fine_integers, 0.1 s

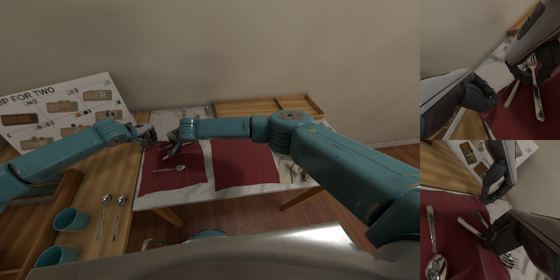R 508 91 868, 0 0 -100, 81 58 0, 5, tips 15 38 124, 21 57 125, 4 59 125. L 535 196 893, 0 -11 -99, -98 21 -3, 0, tips 15 -43 124, 22 -52 125, 4 -52 125. Base. Camera 127 -9 1401, 60 -8 -79, -13 -99 0
50769,9118,86832,-14393,-27905,-6,497,1530,3817,12354,2060,5746,12524,383,5881,12464,53497,19558,89301,19338,-23919,1314,0,1455,-4262,12362,2211,-5201,12525,410,-5230,12462,0,0,0

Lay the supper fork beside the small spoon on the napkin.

50570,9143,87532,-14636,-27778,-7,0,1574,4236,12227,2098,5291,12359,388,5750,12396,53436,19869,89301,19335,-23926,1312,0,1459,-4465,12295,2146,-4987,12491,410,-5206,12455,-18,8,0
